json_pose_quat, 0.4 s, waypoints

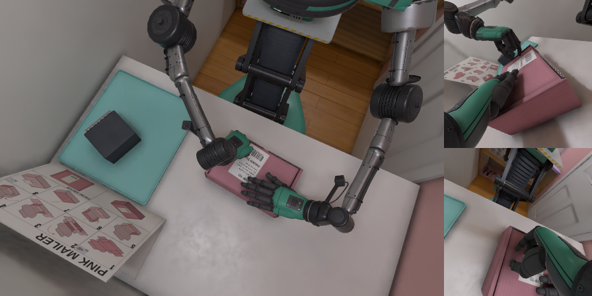R 472 -13 889, 16 -6 -99, -93 33 -17, 11, tips 15 28 124, 16 64 124, 7 43 74, -10 41 65, -22 39 59. L 534 159 831, 2 -29 -96, 3 96 -29, 30, tips 56 -104 74, 26 -144 97, 3 -154 100, -19 -145 97, -40 -121 88. Base. Camera 685 61 1696, -26 -12 -96, -39 92 -1
{"right": {"position": [0.472, -0.013, 0.889], "rotation": [0.047, -0.572, 0.816, -0.070], "gripper": 0.011, "thumb": [0.015, 0.028, 0.124], "index": [0.016, 0.064, 0.124], "middle": [0.007, 0.043, 0.074], "ring": [-0.010, 0.041, 0.065], "little": [-0.022, 0.039, 0.059]}, "left": {"position": [0.534, 0.159, 0.831], "rotation": [0.013, 0.015, 0.989, -0.148], "gripper": 0.030, "thumb": [0.056, -0.104, 0.074], "index": [0.026, -0.144, 0.097], "middle": [0.003, -0.154, 0.100], "ring": [-0.019, -0.145, 0.097], "little": [-0.040, -0.121, 0.088]}, "base": [0.000, 0.000, 0.000]}

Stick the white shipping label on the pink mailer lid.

{"right": {"position": [0.475, -0.014, 0.878], "rotation": [0.049, -0.572, 0.815, -0.076], "gripper": 0.012, "thumb": [0.015, 0.027, 0.125], "index": [0.015, 0.067, 0.126], "ring": [-0.010, 0.040, 0.066]}, "left": {"position": [0.496, 0.167, 0.818], "rotation": [0.004, 0.009, 0.993, -0.116], "gripper": 0.015, "index": [0.022, -0.138, 0.103], "middle": [0.003, -0.141, 0.114], "ring": [-0.018, -0.139, 0.104], "little": [-0.040, -0.123, 0.085]}}
